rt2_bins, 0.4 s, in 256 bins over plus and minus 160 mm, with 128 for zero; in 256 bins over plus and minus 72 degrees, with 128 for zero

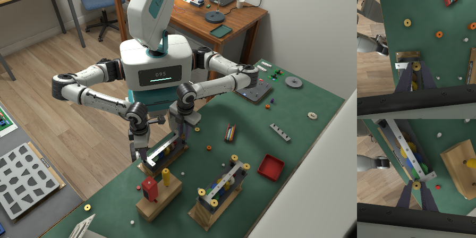R 466 -140 111, 0 0 -100, 99 -10 0, 23. L 407 50 111, 0 0 -100, 79 61 0, 23. Base. Camera 1072 -152 1029, -63 17 -76, 24 97 2

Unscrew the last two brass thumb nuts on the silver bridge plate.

0 128 128 128 128 128 191 255 128 128 128 128 128 190 255 128 128 128
